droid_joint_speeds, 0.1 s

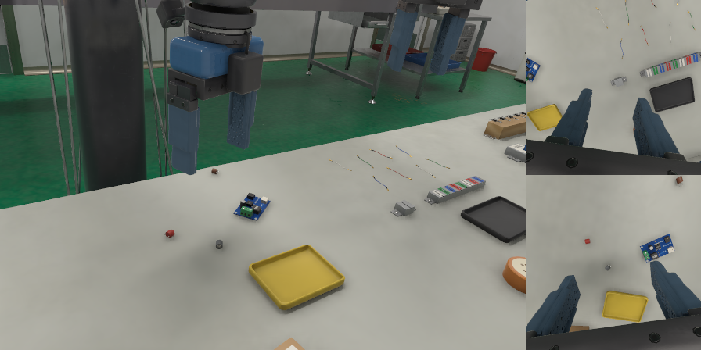R joints -17 23 76 0 -99 -4, 553 -68 118, 0 0 -100, -37 93 0, 83. L joints 0 28 85 0 -113 -30, 587 216 211, 0 0 -100, 49 87 0, 50. Torso joints 845. Camera 937 -281 328, -70 53 -48, 55 83 11

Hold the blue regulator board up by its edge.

[-0.38, 0.01, -0.49, -0.06, 0.44, -0.13, 0.12, 0.00, -0.01, -0.05, 0.00, 0.05, -0.69, 0.55, 0.000]
